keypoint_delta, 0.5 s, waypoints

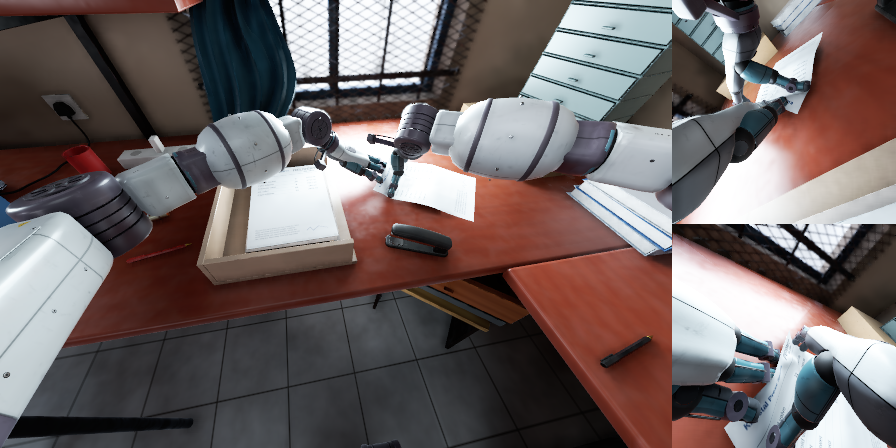R 198 459 604, 0 100 1, 33 -1 94, 119, tips 21 -42 133, 30 158 132, 6 156 135. L 54 475 596, 0 98 18, -97 5 -25, 35, tips 73 -128 92, 37 -177 119, 6 -189 126. Camera 457, 0 75 66, 100 0 0

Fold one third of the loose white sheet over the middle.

R500485500500499500500501500t501499496i500501500m499507495 L500501501504499501495500500t500500500i501501501m500501501
